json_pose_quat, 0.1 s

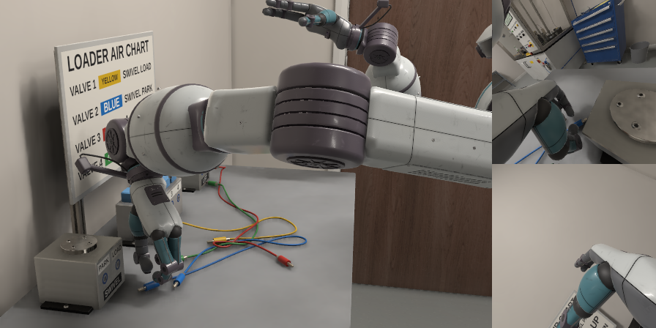R 653 -286 449, 71 70 13, 66 -71 23, 119, tips 21 -14 152, 30 130 154, 6 130 155. L 808 266 21, 4 7 -100, 77 -63 -1, 8, tips 24 -38 133, 26 -79 135, 9 -54 93. Camera 485 1062 488, 19 -94 -30, -98 -20 0
{"right": {"position": [0.653, -0.286, 0.449], "rotation": [0.201, -0.577, -0.322, -0.724], "gripper": 0.119, "thumb": [0.021, -0.014, 0.152], "index": [0.030, 0.130, 0.154], "middle": [0.006, 0.130, 0.155]}, "left": {"position": [0.808, 0.266, 0.021], "rotation": [0.022, -0.903, -0.428, -0.033], "gripper": 0.008, "thumb": [0.024, -0.038, 0.133], "index": [0.026, -0.079, 0.135], "middle": [0.009, -0.054, 0.093]}}

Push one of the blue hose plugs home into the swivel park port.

{"right": {"position": [0.652, -0.287, 0.450]}, "left": {"position": [0.808, 0.266, 0.008], "rotation": [0.023, -0.904, -0.424, -0.038], "gripper": 0.009, "thumb": [0.024, -0.037, 0.133]}}
